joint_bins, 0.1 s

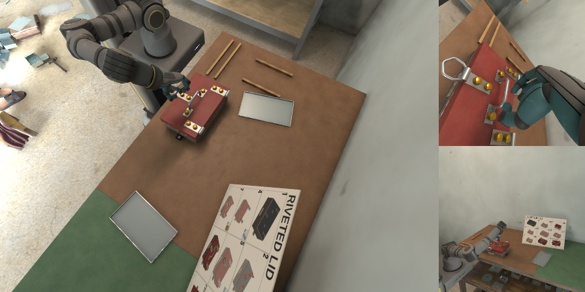R joints 108 79 109 96 -42 86 -76, 366 -233 142, 21 -6 -97, 37 93 2, 11, tips 14 23 91, 15 56 91, 6 36 62. Torso joints 501. Base. Camera 677 -492 702, -19 29 -94, 85 52 -1

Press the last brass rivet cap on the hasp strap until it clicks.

126 122 125 128 124 112 144 34 128 128 128 128 128 128 128 128 128 128 128 128 128
